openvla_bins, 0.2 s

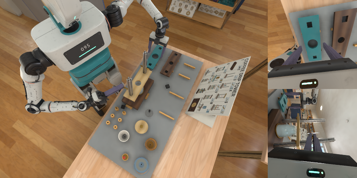R -73 -16 820, 89 -46 -7, -17 -19 -97, 6. L 171 -282 1097, -4 53 85, 86 45 -24, 98. Base. Camera 970, -5 -40 -91

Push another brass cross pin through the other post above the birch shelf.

131 130 127 128 128 128 0 128 128 128 128 128 128 196 128 128 128
